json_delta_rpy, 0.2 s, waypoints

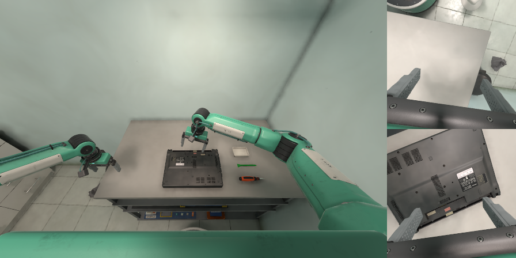R 570 5 162, -10 19 -98, 21 97 16, 110. L 449 448 133, 0 0 -100, 0 100 0, 110. Base. Head 0 46. Camera 136 2 759, 69 0 -72, 0 -100 0

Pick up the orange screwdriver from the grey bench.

{"right": {"position": {"x": -13.3, "y": -39.0, "z": -13.9}, "rotation": {"roll": 6.0, "pitch": 7.0, "yaw": -14.6}}, "left": {"position": {"x": -0.6, "y": -0.9, "z": 0.9}, "rotation": {"roll": -0.1, "pitch": 0.0, "yaw": 0.0}}, "base": {"forward": 0.1, "left": -0.2, "turn_left": 0.0}, "head": {"pan": 0.6, "tilt": 0.0}}
